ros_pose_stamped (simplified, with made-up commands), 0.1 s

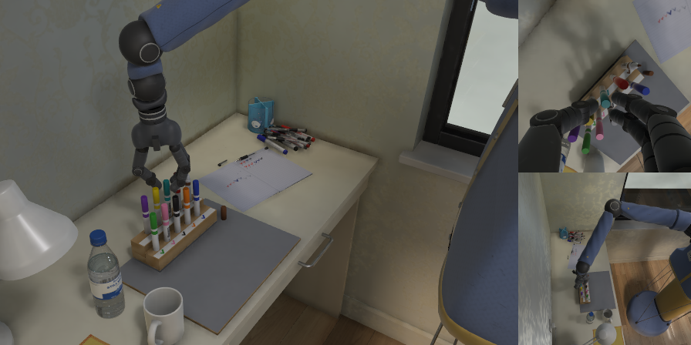R 845 -163 177, -4 -7 -100, -80 -60 8, 18, tips 0 -21 177, 15 20 178, -15 19 178. Base. Camera 151 670 922, 39 -74 -56, -87 -48 3
pose: {position: {x: 0.8449, y: -0.1628, z: 0.1766}, orientation: {x: 0.894, y: -0.447, z: -0.003, w: 0.042}}
gripper: {position: 0.0179}
thumb: {thumb_x: 0.0000, thumb_y: -0.0210, thumb_z: 0.1767}
index: {index_x: 0.0152, index_y: 0.0197, index_z: 0.1781}
middle: {middle_x: -0.0152, middle_y: 0.0191, middle_z: 0.1778}
base: {forward: 0.0000, left: 0.0000, turn_left: 0.000}

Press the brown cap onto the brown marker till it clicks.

pose: {position: {x: 0.8451, y: -0.1627, z: 0.1819}, orientation: {x: 0.896, y: -0.443, z: -0.003, w: 0.042}}
gripper: {position: 0.0131}
thumb: {thumb_x: 0.0000, thumb_y: -0.0170, thumb_z: 0.1747}
index: {index_x: 0.0152, index_y: 0.0167, index_z: 0.1771}
middle: {middle_x: -0.0152, middle_y: 0.0170, middle_z: 0.1768}
